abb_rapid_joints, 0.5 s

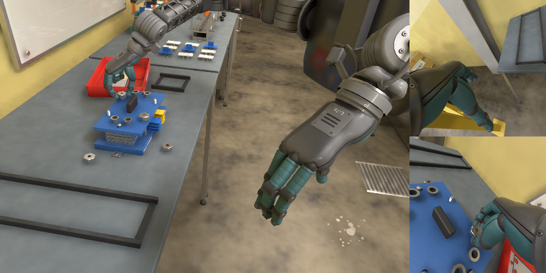R joints 92 84 -101 113 59 -57 53, 525 -438 87, -1 1 -100, 97 -24 -1, 21, tips 13 29 124, 24 65 125, 6 64 124, -10 43 56. L joints 59 57 -40 126 57 -97 52, 496 234 229, 0 0 -100, -100 0 0, 96, tips 15 12 123, 21 -106 124, 4 -106 125, -12 -107 122. Torso joints 264. Base. Camera 792 433 533, -46 -69 -56, -85 53 5
T_ROB_R: MoveAbsJ [92.0,84.3,-100.6,112.7,58.6,-56.8,53.3], vmax, fine, tool0;
T_ROB_R: g_MoveTo 20.7;
T_ROB_R: Set_thumb [13.4,28.8,123.7];
T_ROB_R: Set_index [24.4,65.4,124.8];
T_ROB_R: Set_middle [6.3,63.5,124.2];
T_ROB_R: Set_ring [-10.4,42.5,55.8];
T_ROB_L: MoveAbsJ [59.1,56.7,-40.0,126.0,57.4,-97.5,51.6], vmax, fine, tool0;
T_ROB_L: g_MoveTo 96.0;
T_ROB_L: Set_thumb [15.1,12.0,123.1];
T_ROB_L: Set_index [21.1,-105.7,124.2];
T_ROB_L: Set_middle [4.0,-106.2,125.3];
T_ROB_L: Set_ring [-12.5,-106.9,121.5];
Set_torso [264.0];
Set_base [0.0,0.0,0.0];

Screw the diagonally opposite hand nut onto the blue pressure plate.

T_ROB_R: MoveAbsJ [96.9,67.2,-106.1,106.3,56.5,-94.1,113.1], vmax, fine, tool0;
T_ROB_R: g_MoveTo 6.1;
T_ROB_R: Set_thumb [20.3,51.8,115.7];
T_ROB_R: Set_index [21.3,52.4,120.8];
T_ROB_R: Set_middle [5.2,54.0,119.7];
T_ROB_R: Set_ring [-10.4,43.5,55.8];
T_ROB_L: MoveAbsJ [59.5,56.6,-40.0,125.8,57.6,-97.7,51.5], vmax, fine, tool0;
Set_torso [261.6];
